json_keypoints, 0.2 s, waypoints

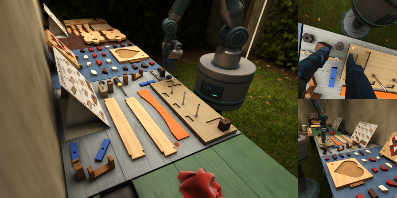R 277 -240 99, -8 8 -99, 40 91 4, 49. Base. Camera 1156 344 597, -62 -53 -58, -66 75 3
{"arm": {"points": [287.0, -249.7, 218.5, 263.0, -272.0, 98.0, 290.8, -209.0, 100.5]}, "base": [0.0, 0.0, 0.000]}

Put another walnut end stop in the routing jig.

{"arm": {"points": [270.1, -298.0, 206.1, 239.0, -318.2, 86.8, 276.9, -260.6, 87.1]}, "base": [0.1, 0.0, 0.000]}
